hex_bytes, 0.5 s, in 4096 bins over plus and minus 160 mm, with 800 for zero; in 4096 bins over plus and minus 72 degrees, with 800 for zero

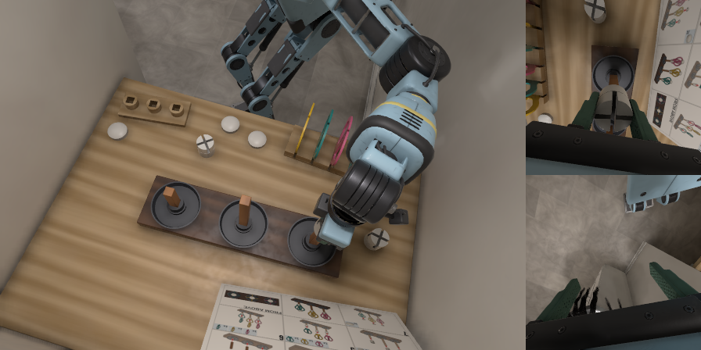R -290 435 1153, 0 100 0, 41 0 -91, 110. L 172 638 157, -1 100 0, -40 0 -92, 45. Base. Camera 834, 6 92 38, 100 -7 0

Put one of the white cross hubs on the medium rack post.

8008008008008008000007FC7FE87F800800800AE4800800800
